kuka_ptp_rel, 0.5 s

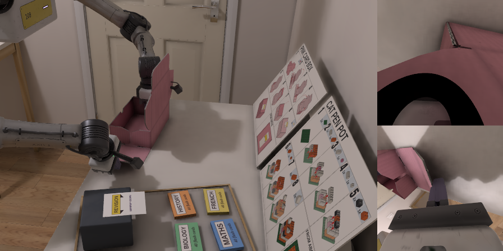R joints 15 60 -35 96 90 -65 18, 430 -363 830, 5 54 -84, -9 -84 -54, 0. L joints 55 13 -84 86 56 -85 66, 468 -14 820, 0 0 -100, -11 -99 0, 9. Torso joints 470. Base. Camera 729 -1199 1473, -9 86 -51, 99 12 3

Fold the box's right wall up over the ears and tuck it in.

R: PTP_REL {A1 -1.38, A2 -0.52, A3 3.11, A4 2.39, A5 12.00, A6 1.83, A7 -3.33}
R: GRIP(28.2)
L: GRIP(8.3)
